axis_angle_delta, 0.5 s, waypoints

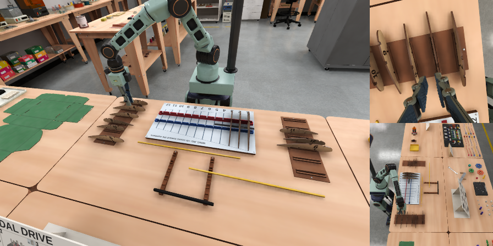R 341 -390 79, -1 1 -100, -100 -6 0, 19. Base. Camera 1010 140 611, -70 -23 -68, -25 97 -7

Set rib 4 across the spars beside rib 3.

position: -0.3 -2.1 0.0; rotation: -0.14 -0.14 -0.98 3.6
base: 0.0 0.0 0.0
